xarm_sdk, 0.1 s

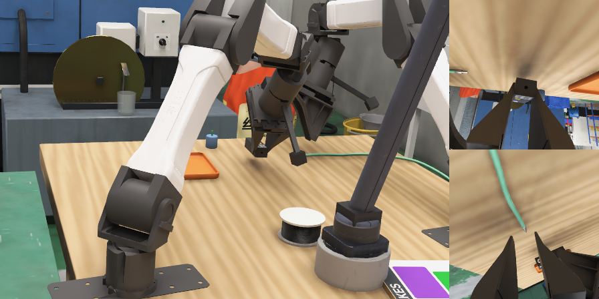R 483 -231 896, -15 46 -87, -95 19 26, 28. L 440 -86 890, 66 -5 -75, 15 99 6, 24. Camera -721 564 1300, 86 -42 -30, -42 -90 7
right.set_servo_cartesian([482.8, -231.0, 896.3, 163.5, 24.2, -108.0])
right.set_gripper_position(323)
left.set_servo_cartesian([439.8, -86.4, 889.7, 175.5, 41.6, 168.7])
left.set_gripper_position(273)

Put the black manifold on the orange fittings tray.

right.set_servo_cartesian([483.6, -252.3, 923.7, 167.5, 25.1, -107.9])
left.set_servo_cartesian([439.6, -50.0, 911.0, 177.3, 42.0, 170.2])
left.set_gripper_position(160)
